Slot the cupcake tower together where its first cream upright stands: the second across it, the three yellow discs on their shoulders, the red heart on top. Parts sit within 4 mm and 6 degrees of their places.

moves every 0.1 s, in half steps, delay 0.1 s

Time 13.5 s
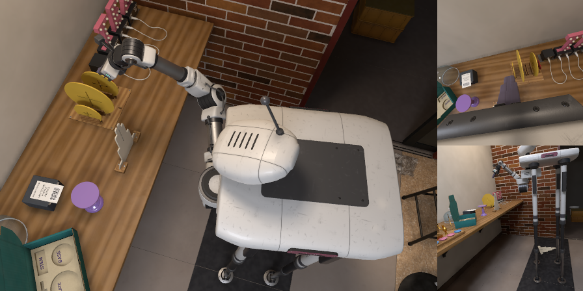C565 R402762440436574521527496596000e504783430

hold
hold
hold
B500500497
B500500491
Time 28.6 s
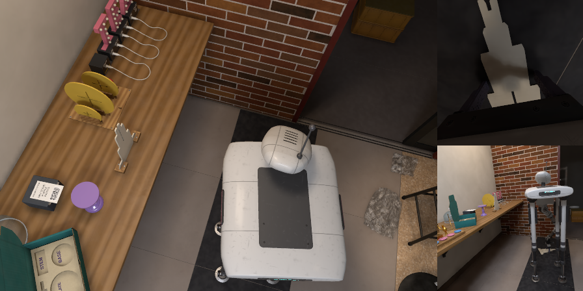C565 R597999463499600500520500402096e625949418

R500512497
hold
R500512497
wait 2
R500506497
R500502497499500499460
R500500497499500499460
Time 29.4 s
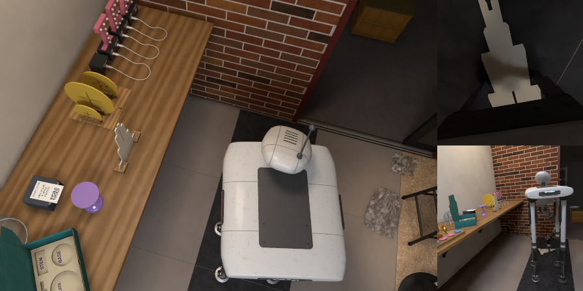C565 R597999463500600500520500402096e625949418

R500500497500500500460
hold
R500500500500500500460
R500500500499500499490
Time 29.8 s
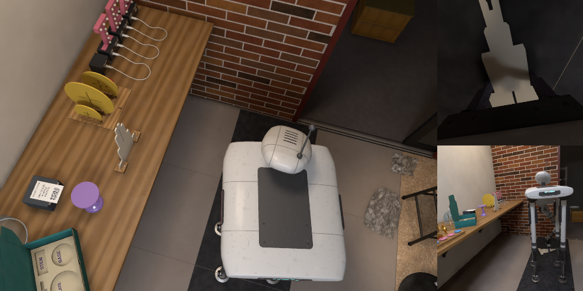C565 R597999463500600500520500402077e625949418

R500500500500500500490
R500500500500500500490
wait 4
R501498501
R501494501
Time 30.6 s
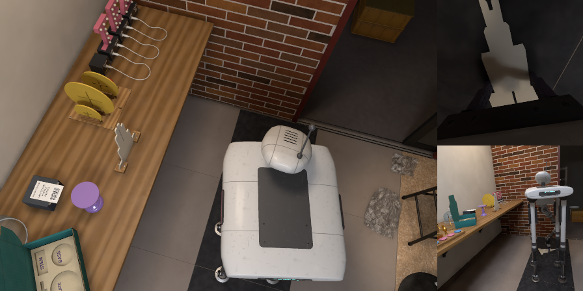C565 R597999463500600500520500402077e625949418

R500488500
R500482500
R500476500
R500472500
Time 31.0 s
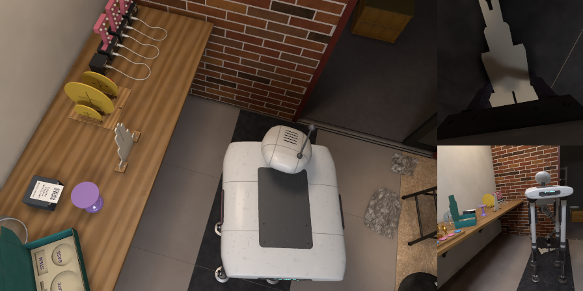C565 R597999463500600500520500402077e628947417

R500470500
R499472499
R499478499
R500484500
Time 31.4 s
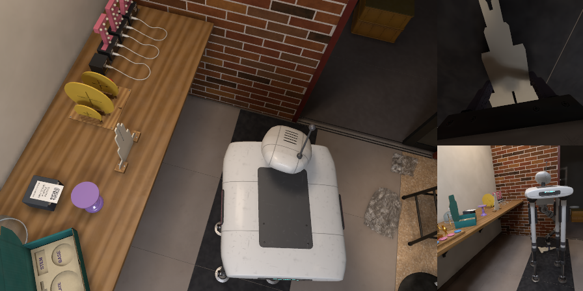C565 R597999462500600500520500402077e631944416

hold
hold
hold
R502490504
R503478508501496501500
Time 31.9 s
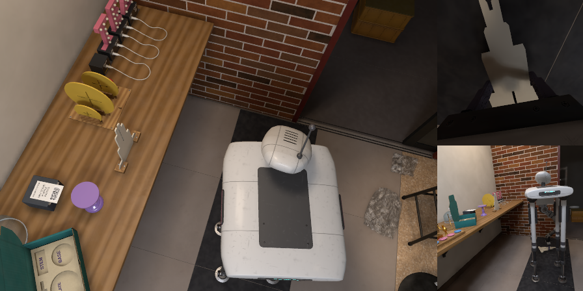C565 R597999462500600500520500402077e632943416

R506460517503492503500
R508448524506490505500
R512428531507488507500
R514416535507484507500
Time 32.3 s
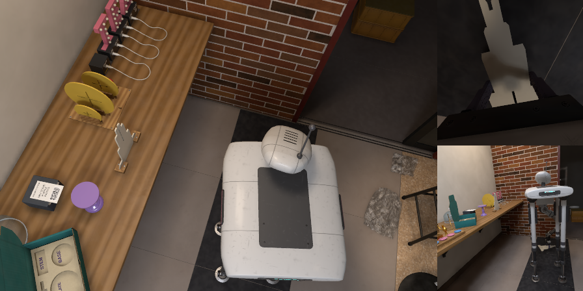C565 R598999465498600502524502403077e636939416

R517406540510482507500e550430508
R517402543512482508500
R518398542512480508500
R518398542513480507500
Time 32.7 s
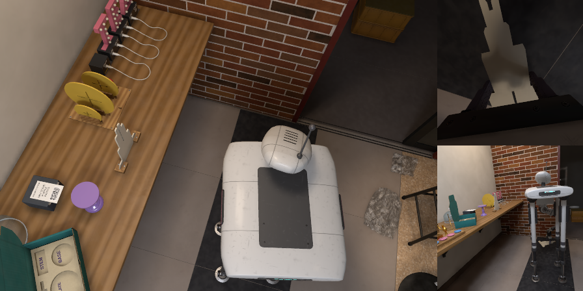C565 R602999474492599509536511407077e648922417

R518400542514480508500
R518400542516480507500e534420496
R518398539516480507500e531416496
R518398539517480508500e527418492
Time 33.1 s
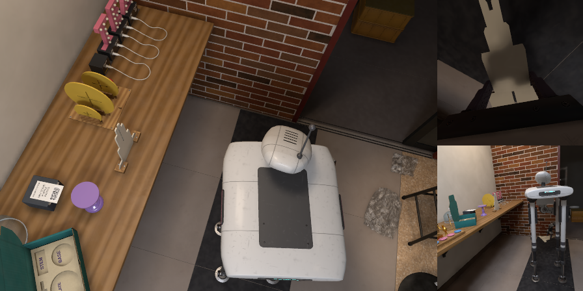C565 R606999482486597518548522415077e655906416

R517398538520480508500e524418486
R517396538520478508500
R518396536521478506500
R518396536523478508500
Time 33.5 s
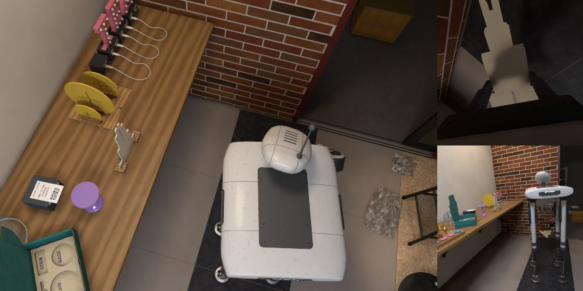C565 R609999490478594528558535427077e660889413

R515396533524478509500
R517394532524478509500
R517392532526478508500
R517392529527478506500
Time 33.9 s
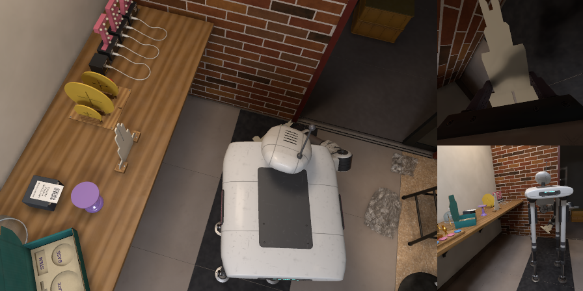C565 R613980496468586539566550443077e661876406

R515392528529478508500
R515392525530476509500
R516390523530476509500
R518390522531476507500
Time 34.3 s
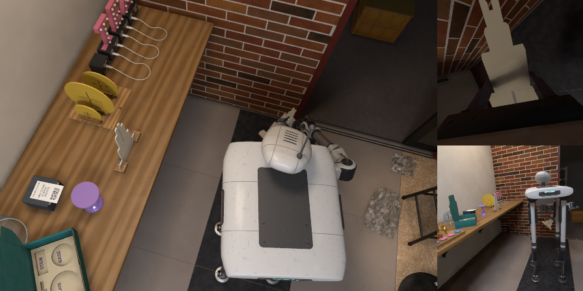C565 R615961501458577548570561462077e662878395

R516390521531476507500
R515392519531476507500
R515390516534478507500
R516392512534478507500
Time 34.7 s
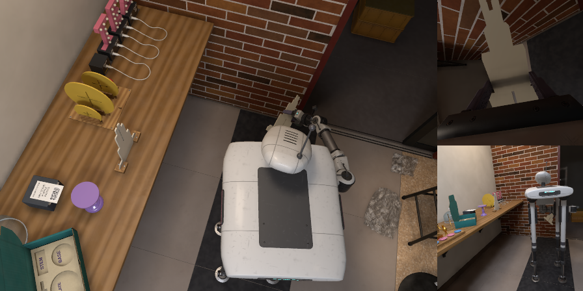C565 R619936506445562556571570492077e660889384

R516392509534478504500
R516394509534476504500
R516394507534478504500
R516396504534478507500
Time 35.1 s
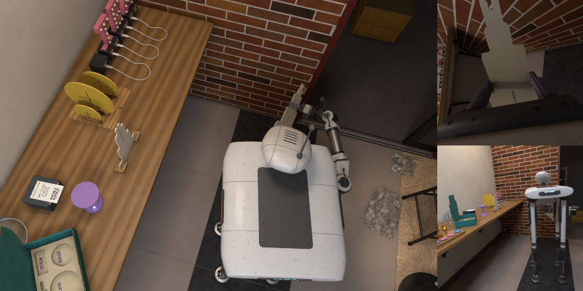C565 R622914509434546559567571520077e659897385

R514396500534478504500
R514398497535478503500
R514400494535478503500
R515402492535478503500
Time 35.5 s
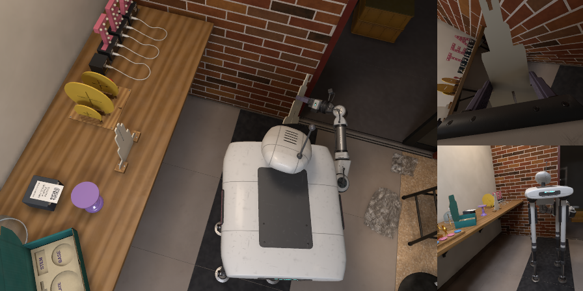C565 R625893508424530557560565546077e659901390

R515404490534480502500
R514404485535480500500
R514408483535480500500
R513412480535478500500
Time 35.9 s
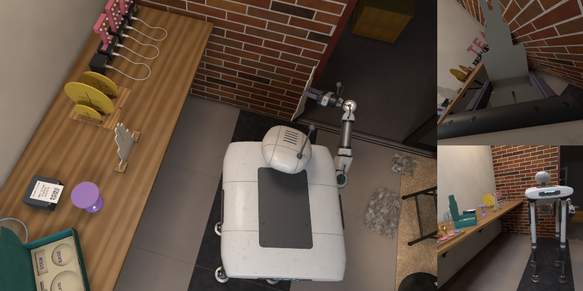C565 R628876507416518552553553566077e659901395

R513416477534478499500
R510422474535478497500
R510430471534480496500
R508438471534480496500
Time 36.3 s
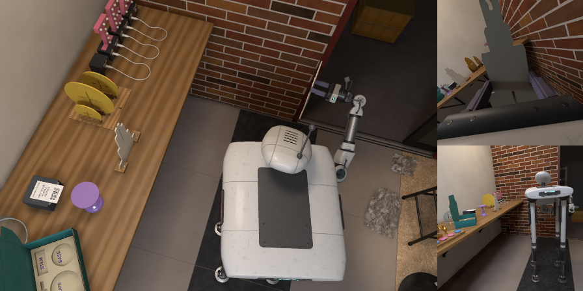C565 R631857501409506540540531586077e659899405

R508446471534478496500
R505458474531478496500
R504470479525482496500
R501478482521484498500
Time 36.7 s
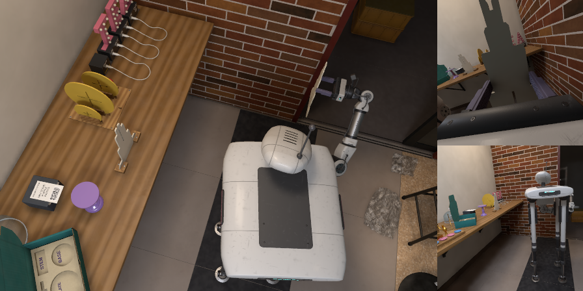C565 R632847496404502527527509596077e659896412

R500486489514488500500
R501494493508492500500
R500498497506496500500
hold
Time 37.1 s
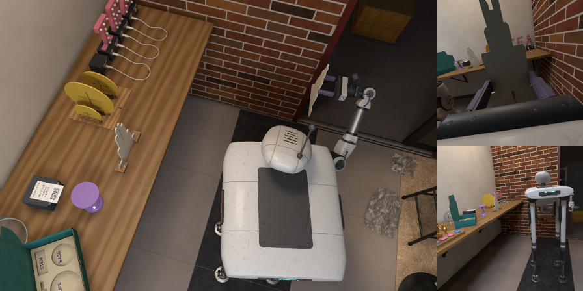C565 R632845494402501520520500598077e658896415

hold
hold
R500498500e501494493
R500492500e503486494
R501484499e501480496
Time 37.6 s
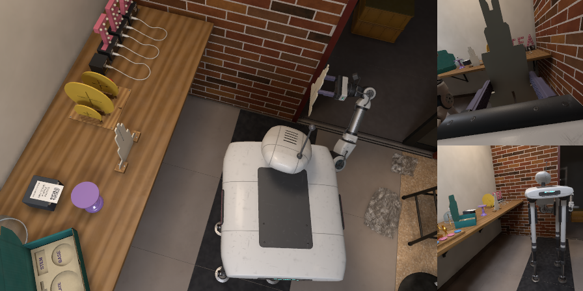C565 R632844494402500520520499598077e659895414

R500476500e500476500
R500466500e500468500
R499460501e500462500
R500452500e501454501
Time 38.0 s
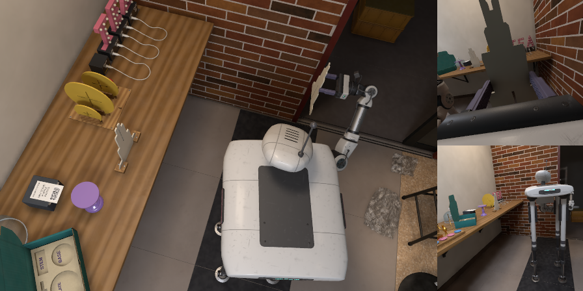C565 R632840494402500520520499598077e659890414

R500452500e500456503
R500458500e499460501
R500456500e500458500
R500460500e500460497
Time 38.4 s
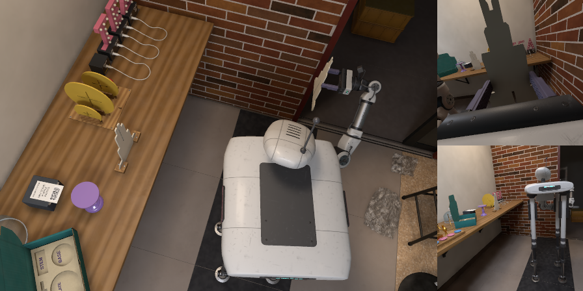C565 R632829494402500520520499598077e659879414

R500460500e500460500
R500460500e500460500
R500458500e500460500
R500462500e500464500
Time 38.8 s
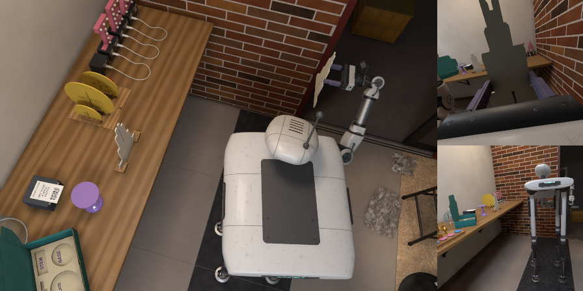C565 R632821494402500520520499598077e659871414

R500466500e499468501
R500462500e499464499
R500458500e499458499
R500454500e500454500
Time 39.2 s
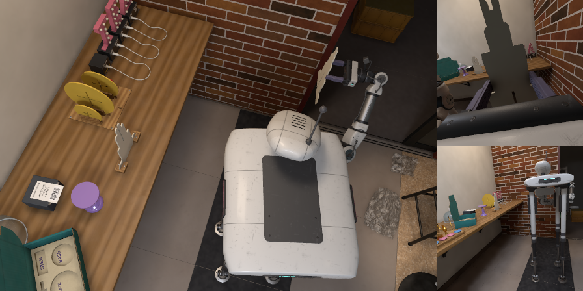C565 R632813494402500520520499598077e659863414

R500456500e500456500
R500458500e500458497
R500458500e500458497
R500458500e500458500
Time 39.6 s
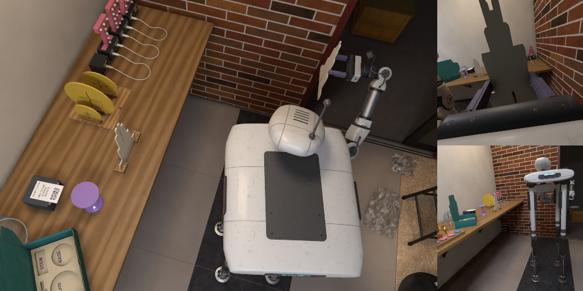C565 R632805494402500520520499598077e659854414

R500458500e500460500
R500462500e500464500
R500466500e500466500
R500464500e499464499
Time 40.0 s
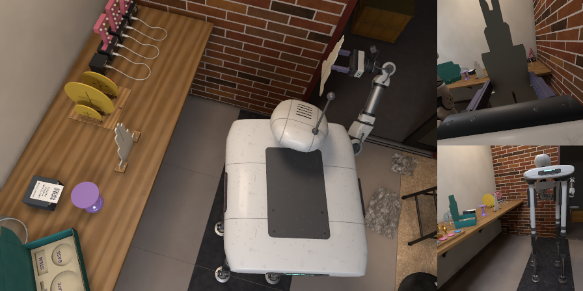C565 R632797494402500520520499598077e659847414

R500456500e500456500
R500456500e500456500
R500456500e500458500
R500460500e500462500
